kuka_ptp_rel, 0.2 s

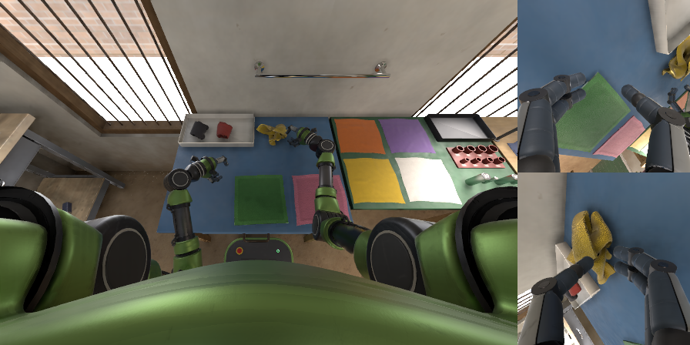R joints 9 12 78 83 -48 95, 695 -167 827, 56 44 -71, -56 -44 -71, 26, tips 0 -22 145, 12 21 147, -12 21 147. L joints 12 -18 127 53 -66 125, 461 169 877, 36 -30 -88, 68 -57 47, 47, tips 0 32 145, 12 -32 146, -12 -31 146. Torso joints 589. Base. Head 0 63. Camera 96 0 1575, 45 0 -89, 0 -100 0

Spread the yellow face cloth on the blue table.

R: PTP_REL {A1 -0.66, A2 0.42, A3 -1.07, A4 0.47, A5 0.98, A6 -0.69}
R: GRIP(25.5)
L: GRIP(46.8)
